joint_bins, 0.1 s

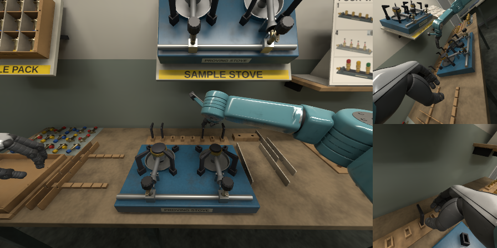R joints 109 22 -91 89 48 -88 133, 685 -96 134, 43 31 -85, 58 -81 -1, 27, tips 15 26 124, 21 68 125, 4 68 125. L joints 125 105 -90 117 124 -67 -36, 409 385 182, 17 -20 -97, -65 72 -26, 22, tips 15 -28 124, 21 -65 125, 5 -65 125. Torso joints 185. Base. Head 0 33. Camera 212 0 438, 84 0 -54, 0 -100 0

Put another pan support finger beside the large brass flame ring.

126 118 128 116 123 118 144 73 128 128 128 128 128 128 128 128 128 128 128 128 128 128 128 128 58 128 128 128 128 128 128 128 128 128 128 128 128 128 128 128
